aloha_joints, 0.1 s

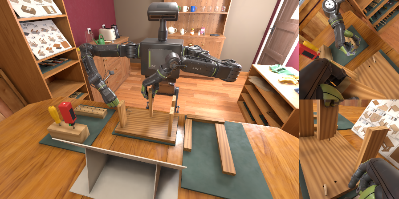R joints 99 75 -119 117 123 -32 -18, 381 -199 861, -23 38 -89, 75 66 9, 8, tips 17 29 106, 18 61 107, 7 44 74, -10 40 66, -22 39 59. L joints 91 35 -78 108 101 -65 -18, 414 8 982, 8 0 -100, -1 100 0, 11, tips 18 -34 124, 22 -61 126, 3 -58 126, -12 -56 121, -28 -54 109. Torso joints 351. Base. Camera 1055 164 1397, -81 -20 -56, -24 97 0
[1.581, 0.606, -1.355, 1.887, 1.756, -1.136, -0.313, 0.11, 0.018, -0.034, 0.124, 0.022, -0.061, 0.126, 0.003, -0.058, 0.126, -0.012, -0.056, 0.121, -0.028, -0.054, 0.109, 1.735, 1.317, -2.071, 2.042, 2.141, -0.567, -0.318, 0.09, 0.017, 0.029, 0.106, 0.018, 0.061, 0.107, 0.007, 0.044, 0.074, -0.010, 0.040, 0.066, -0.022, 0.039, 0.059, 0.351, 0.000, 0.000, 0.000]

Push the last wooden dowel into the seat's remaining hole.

[1.558, 0.697, -1.322, 1.875, 1.809, -1.179, -0.421, 0.00, 0.017, -0.068, 0.106, 0.020, -0.036, 0.115, 0.004, -0.047, 0.120, -0.012, -0.053, 0.120, -0.027, -0.054, 0.109, 1.773, 1.337, -2.141, 2.122, 1.944, -0.457, -0.036, 0.02, 0.018, 0.036, 0.104, 0.019, 0.055, 0.105, 0.006, 0.044, 0.072, -0.010, 0.041, 0.064, -0.021, 0.039, 0.058, 0.351, 0.000, 0.000, 0.000]
